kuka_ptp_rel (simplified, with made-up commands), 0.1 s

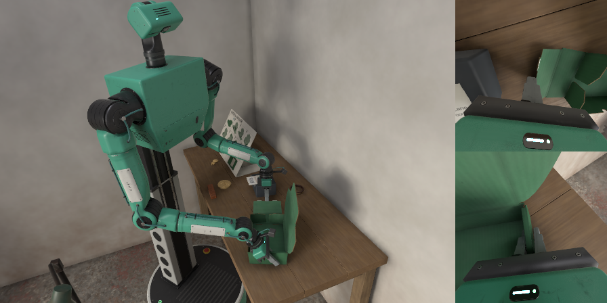R joints 4 1 -32 77 -2 -44 5, 529 -3 21, 53 26 -81, 48 -88 3, 12. L joints -23 10 5 106 23 -78 25, 323 301 42, 11 -19 -98, 47 -85 22, 0. Torso joints 875. Base. Camera 910 -731 1016, -54 68 -50, 81 57 -9

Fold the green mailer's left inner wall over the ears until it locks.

R: PTP_REL {A1 0.03, A2 0.03, A3 0.00, A4 -0.02, A5 0.07, A6 0.01, A7 -0.02}
R: GRIP(12.0)
L: PTP_REL {A1 0.62, A2 -0.52, A3 -0.75, A4 0.46, A5 -0.92, A6 -0.77, A7 0.85}
